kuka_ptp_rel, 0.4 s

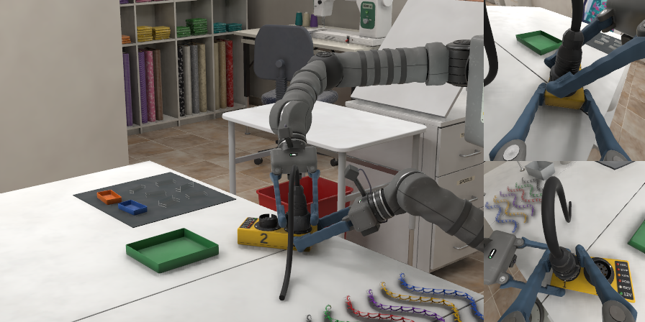R joints 88 28 -98 81 -82 42 -32, 669 29 71, 27 68 -68, 91 -42 -6, 49. L joints 28 18 -30 105 -163 67 -22, 645 23 24, 67 -58 -47, -66 -76 0, 74. Camera 1390 1412 661, -38 -88 -29, -92 40 -1

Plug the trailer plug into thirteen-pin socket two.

R: PTP_REL {A1 2.09, A2 0.44, A3 -3.04, A4 3.59, A5 -6.12, A6 -4.12, A7 6.87}
R: GRIP(39.3)
L: PTP_REL {A1 0.03, A2 -0.04, A3 0.00, A4 -0.08, A5 0.01, A6 -0.01, A7 -0.03}
L: GRIP(64.7)
